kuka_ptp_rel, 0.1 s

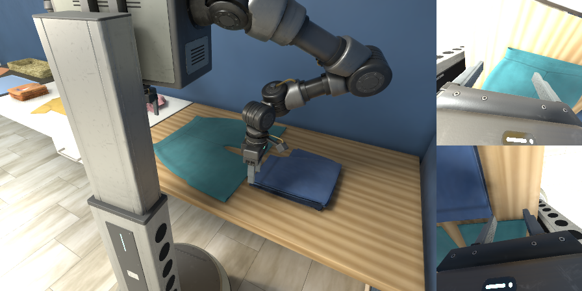R joints 46 58 -121 139 -47 -65 61, 126 -322 920, 0 0 -100, -100 1 0, 57. L joints 75 22 -125 136 -70 -38 104, 265 201 963, 0 0 -100, 99 -12 0, 104. Torso joints 939. Base. Camera -551 -500 1460, 77 35 -53, 41 -91 -1

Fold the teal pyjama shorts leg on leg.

R: PTP_REL {A1 1.45, A2 -4.92, A3 -3.87, A4 -0.11, A5 -1.60, A6 -1.53, A7 7.56}
R: GRIP(54.2)
L: PTP_REL {A1 -0.61, A2 0.00, A3 0.07, A4 -0.98, A5 0.31, A6 -0.23, A7 -1.19}
L: GRIP(70.8)
